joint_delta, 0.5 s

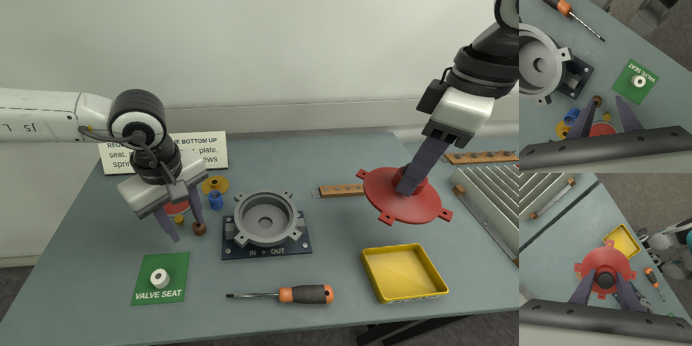R joints 98 56 -79 109 100 -105 5, 421 -264 197, 0 0 -100, -76 65 0, 47. L joints 104 40 -110 114 -85 76 -63, 405 153 66, 0 0 -100, -70 71 0, 49. Torso joints 369. Base. Head 0 46. Camera 151 0 489, 70 0 -72, 0 -100 0

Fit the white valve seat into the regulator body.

R500500500499500499500490 L527624466692453500573500 B500500500 E499500
